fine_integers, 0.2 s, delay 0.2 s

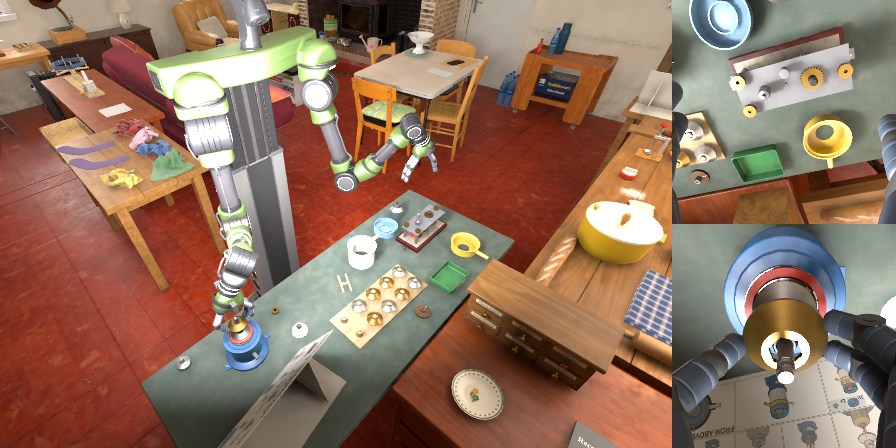R 361 -422 938, 0 0 -100, 2 100 0, 51, tips 0 -34 145, 12 34 146, -12 34 147. L 385 480 1067, 0 0 -100, 34 94 0, 126, tips 0 75 145, 12 -74 147, -12 -74 147. Base. Camera 1036 -610 1875, -55 51 -66, 70 72 -3
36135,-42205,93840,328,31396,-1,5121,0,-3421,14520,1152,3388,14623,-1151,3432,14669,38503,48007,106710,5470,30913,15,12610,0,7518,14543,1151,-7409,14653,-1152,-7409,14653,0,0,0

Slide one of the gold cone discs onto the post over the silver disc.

36026,-42149,93346,158,31304,130,3622,0,-2966,14450,1151,3100,14572,-1151,3103,14601,38485,47990,106723,5470,30912,23,12610,0,7519,14542,1151,-7410,14652,-1152,-7410,14652,-6,9,3
